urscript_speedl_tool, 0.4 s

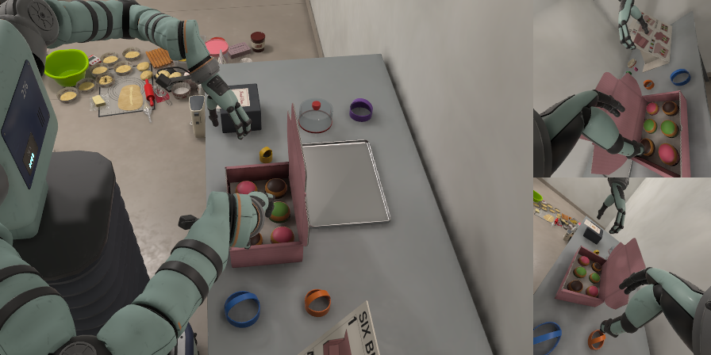R -35 788 583, 3 100 9, 39 -9 91, 60, tips 13 3 104, 18 76 106, 3 76 105. L -96 797 852, 7 100 -5, -79 9 60, 60, tips 13 -3 105, 17 -75 105, 3 -75 105. Base. Camera 1880, -1 75 66, 100 2 0

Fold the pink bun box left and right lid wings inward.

speedl(in_tool([0.001, -0.005, 0.065, 0.00, 0.00, 0.00]), a=5) # right
rq_move(66) # right
set_thumb([0.000, 0.000, 0.000]) # right
set_index([0.000, 0.000, 0.000]) # right
set_middle([0.000, 0.000, 0.000]) # right
speedl(in_tool([0.000, 0.006, 0.063, 0.00, 0.00, 0.00]), a=5) # left
rq_move(65) # left
set_thumb([0.000, 0.000, 0.000]) # left
set_index([0.000, 0.000, 0.000]) # left
set_middle([0.000, 0.000, 0.000]) # left
set_base([0.000, 0.000, 0.000])
